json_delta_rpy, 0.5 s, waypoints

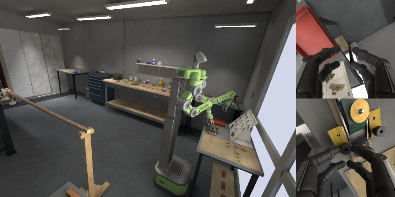R 284 74 52, 22 -14 -96, 91 -33 26, 20, tips 18 -18 146, 18 18 147, -18 9 144, -18 -8 143. L 441 475 135, 0 0 -100, 54 84 0, 26, tips 18 21 146, 18 -21 147, -18 -21 147, -18 21 147. Base. Camera 278 -1432 766, -44 84 -32, 87 49 8

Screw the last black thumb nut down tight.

{"right": {"position": {"x": -10.4, "y": 12.8, "z": -2.1}, "rotation": {"roll": 13.4, "pitch": 6.4, "yaw": -53.8}, "grip": 0.03, "thumb": {"thumb_x": 1.1, "thumb_y": 7.8, "thumb_z": -2.8}, "index": {"index_x": 0.0, "index_y": -12.0, "index_z": -3.9}, "middle": {"middle_x": 0.0, "middle_y": -1.4, "middle_z": -0.4}, "ring": {"ring_x": 0.0, "ring_y": 1.2, "ring_z": -0.6}}, "left": {"position": {"x": 0.0, "y": 0.2, "z": -0.1}, "thumb": {"thumb_x": 0.0, "thumb_y": 0.1, "thumb_z": 0.0}, "index": {"index_x": 0.0, "index_y": -0.3, "index_z": 0.1}, "middle": {"middle_x": 0.0, "middle_y": -0.3, "middle_z": 0.1}, "ring": {"ring_x": 0.0, "ring_y": 0.3, "ring_z": 0.1}}, "base": {"forward": -0.1, "left": 0.0, "turn_left": 0.0}}
